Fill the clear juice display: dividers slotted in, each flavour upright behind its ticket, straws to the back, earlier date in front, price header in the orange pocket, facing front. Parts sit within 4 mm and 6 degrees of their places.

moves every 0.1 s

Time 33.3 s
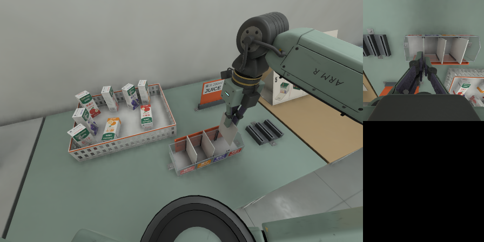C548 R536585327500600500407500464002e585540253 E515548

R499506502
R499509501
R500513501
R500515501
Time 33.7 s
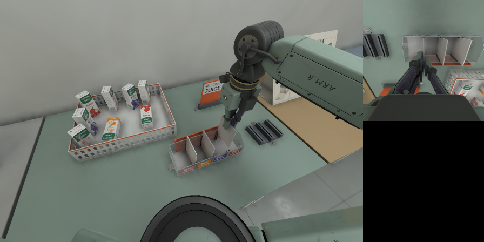C548 R536588328500600500407500464002e586541254 E515548

R500517500
R500521500
R500524500
R500523499
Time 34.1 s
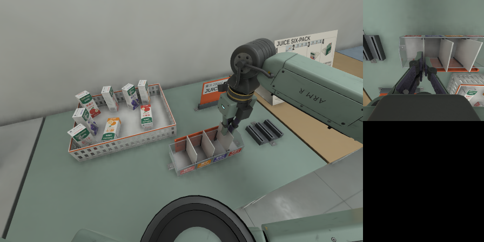C548 R536597328500600500407500464002e587544254 E515548

R500518499
R500511500
R500506500
R500503500
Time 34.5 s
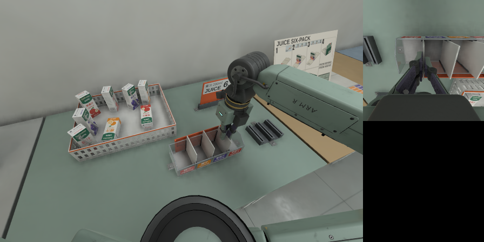C548 R536602328500600500407500464002e588547254 E515548

hold
hold
R500501500500500500510
R500501500500500500508
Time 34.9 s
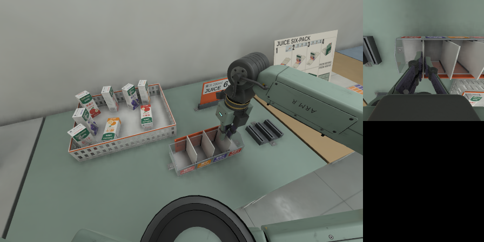C548 R536603328500600500407500464009e588547254 E515548

hold
hold
R500492500
R500478500
